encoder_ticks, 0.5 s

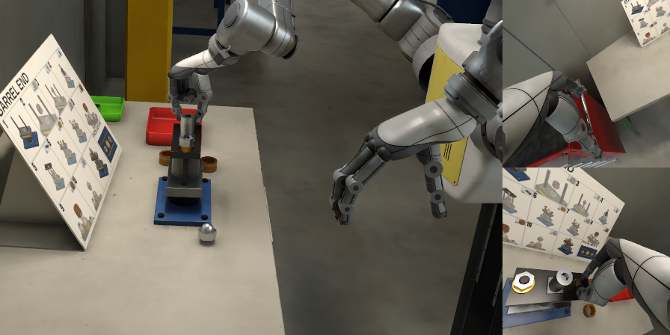R joints 116 47 -105 120 79 -82 129, 620 -89 171, 0 0 -100, 83 -56 0, 10, tips 15 30 134, 17 67 136, 7 47 80, -11 44 72. L joints -8 88 54 123 95 -98 30, 417 531 319, 0 0 -100, -100 0 0, 104, tips 9 10 133, 25 -112 135, 7 -113 135, -11 -113 131. Torso joints 589. Base. Camera 725 1292 750, -16 -88 -44, -99 13 8
3372,2587,855,3416,2943,1115,3516,10,15,30,134,17,67,136,7,47,80,-11,44,72,1962,3044,2663,3446,3130,928,2387,104,9,10,133,25,-112,135,7,-113,135,-11,-113,131,589,0,0,2048

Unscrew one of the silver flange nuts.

3373,2587,855,3416,2944,1115,3517,0,20,67,119,24,33,117,7,47,74,-11,44,67,1962,3043,2663,3445,3130,928,2386,104,9,10,133,25,-112,135,7,-113,135,-11,-113,131,589,0,0,2048
